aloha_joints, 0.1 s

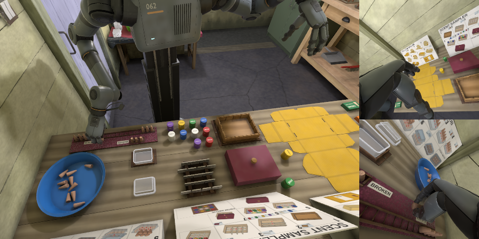R joints -50 36 -11 126 -21 -55 56, 265 -415 868, -12 -24 -96, 90 -43 -1, 2, tips 16 32 123, 24 58 125, 6 44 70, -13 40 62. L joints -25 60 57 126 -106 92 -167, 371 421 1226, 1 0 -100, -98 -17 -1, 96, tips 17 13 122, 29 -106 123, 6 -107 125, -18 -107 121. Torso joints 787. Base. Camera 796 -207 1551, -59 21 -78, 35 94 -1
[-0.441, 1.046, 0.991, 2.204, -1.857, 1.603, -2.912, 1.00, 0.017, 0.013, 0.122, 0.029, -0.106, 0.123, 0.006, -0.107, 0.125, -0.018, -0.107, 0.121, -0.874, 0.631, -0.185, 2.199, -0.371, -0.952, 0.973, 0.02, 0.016, 0.032, 0.123, 0.024, 0.058, 0.125, 0.006, 0.044, 0.070, -0.013, 0.040, 0.062, 0.787, 0.000, 0.000, 0.000]

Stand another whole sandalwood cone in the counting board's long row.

[-0.441, 1.046, 0.991, 2.205, -1.857, 1.604, -2.912, 1.00, 0.017, 0.013, 0.122, 0.029, -0.106, 0.123, 0.006, -0.107, 0.125, -0.018, -0.107, 0.121, -0.881, 0.565, -0.287, 2.078, -0.858, -0.998, 1.069, 0.00, 0.016, 0.036, 0.123, 0.024, 0.054, 0.124, 0.006, 0.044, 0.071, -0.013, 0.040, 0.063, 0.787, 0.000, 0.000, 0.000]
